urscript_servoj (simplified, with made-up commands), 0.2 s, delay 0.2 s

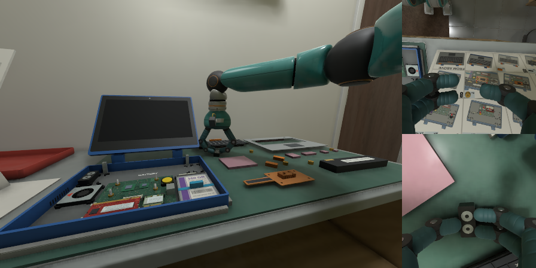R joints 99 51 -68 73 86 -89 -18, 611 -191 13, 0 0 -100, 49 87 -1, 15, tips 0 -18 129, 12 14 130, -12 14 130. L joints 108 104 -52 119 118 -108 -42, 371 342 248, 0 1 -100, 1 100 1, 24, tips 0 22 129, 12 -20 131, -12 -20 130. Torso joints 400. Base. Camera 188 -24 163, 95 -25 -18, -25 -97 0
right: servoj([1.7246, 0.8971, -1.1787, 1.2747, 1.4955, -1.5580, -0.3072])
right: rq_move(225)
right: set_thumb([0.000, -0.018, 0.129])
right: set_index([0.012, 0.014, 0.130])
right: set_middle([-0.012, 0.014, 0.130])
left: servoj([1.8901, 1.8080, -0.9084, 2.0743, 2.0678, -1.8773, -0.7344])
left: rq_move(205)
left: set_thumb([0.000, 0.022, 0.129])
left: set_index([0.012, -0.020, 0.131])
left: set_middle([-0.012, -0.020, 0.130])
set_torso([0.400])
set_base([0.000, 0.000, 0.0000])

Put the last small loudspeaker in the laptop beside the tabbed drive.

right: servoj([1.7393, 0.9149, -1.1672, 1.2972, 1.5033, -1.5802, -0.3025])
right: rq_move(255)
right: set_thumb([0.000, -0.015, 0.128])
right: set_index([0.012, 0.011, 0.129])
right: set_middle([-0.012, 0.011, 0.128])
left: servoj([1.8904, 1.8089, -0.9080, 2.0751, 2.0685, -1.8773, -0.7342])
left: rq_move(206)
left: set_middle([-0.012, -0.020, 0.131])
